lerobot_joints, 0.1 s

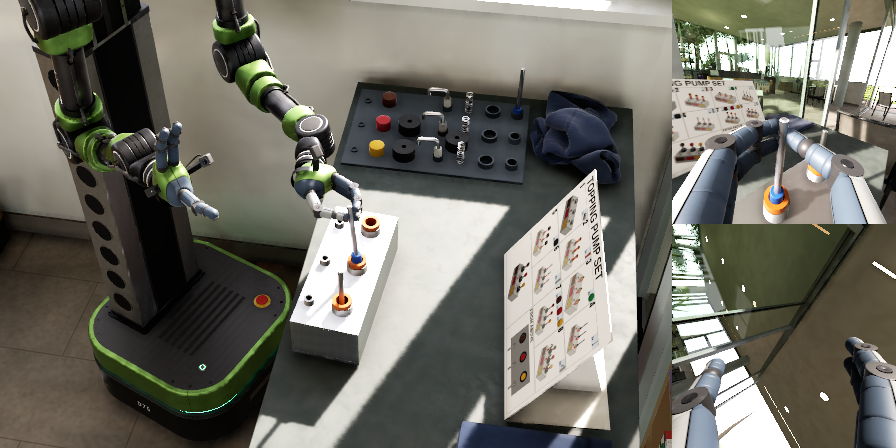R joints 21 -18 142 3 -30 -3, 491 -375 508, 68 -24 69, -65 24 72, 126, tips 0 -75 146, 12 74 147, -12 74 147. L joints -26 0 96 81 -38 10, 605 -97 239, 92 -39 1, -39 -92 -2, 5, tips 0 10 145, 12 -12 146, -12 -12 146. Torso joints 671. Base. Camera 1338 -1191 1551, -40 58 -71, 84 55 -3
{"right_j1.pos": 21.3, "right_j2.pos": -17.6, "right_j3.pos": 141.7, "right_j4.pos": 2.9, "right_j5.pos": -30.0, "right_j6.pos": -2.6, "right_grip.pos": 100, "right_thumb_x.pos": 0.0, "right_thumb_y.pos": -74.9, "right_thumb_z.pos": 145.6, "right_index_x.pos": 11.5, "right_index_y.pos": 73.7, "right_index_z.pos": 146.7, "right_middle_x.pos": -11.5, "right_middle_y.pos": 73.7, "right_middle_z.pos": 146.7, "left_j1.pos": -25.5, "left_j2.pos": 0.1, "left_j3.pos": 96.3, "left_j4.pos": 81.1, "left_j5.pos": -37.9, "left_j6.pos": 9.9, "left_grip.pos": 4, "left_thumb_x.pos": 0.0, "left_thumb_y.pos": 9.7, "left_thumb_z.pos": 144.6, "left_index_x.pos": 11.5, "left_index_y.pos": -12.1, "left_index_z.pos": 146.3, "left_middle_x.pos": -11.5, "left_middle_y.pos": -12.0, "left_middle_z.pos": 146.3, "t1.pos": 671.1, "forward.pos": 0.0, "left.pos": 0.0, "turn_left.pos": 0.0}

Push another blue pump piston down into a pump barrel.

{"right_j1.pos": 21.3, "right_j2.pos": -17.6, "right_j3.pos": 141.6, "right_j4.pos": 2.9, "right_j5.pos": -30.0, "right_j6.pos": -2.6, "right_grip.pos": 100, "right_thumb_x.pos": 0.0, "right_thumb_y.pos": -74.8, "right_thumb_z.pos": 145.6, "right_index_x.pos": 11.5, "right_index_y.pos": 73.6, "right_index_z.pos": 146.8, "right_middle_x.pos": -11.5, "right_middle_y.pos": 73.6, "right_middle_z.pos": 146.8, "left_j1.pos": -25.4, "left_j2.pos": 1.1, "left_j3.pos": 96.9, "left_j4.pos": 76.4, "left_j5.pos": -38.8, "left_j6.pos": 16.6, "left_grip.pos": 0, "left_thumb_x.pos": 0.0, "left_thumb_y.pos": -9.3, "left_thumb_z.pos": 134.6, "left_index_x.pos": 11.5, "left_index_y.pos": 3.9, "left_index_z.pos": 139.3, "left_middle_x.pos": -11.5, "left_middle_y.pos": 4.0, "left_middle_z.pos": 139.3, "t1.pos": 671.2, "forward.pos": -0.1, "left.pos": 0.1, "turn_left.pos": 0.0}
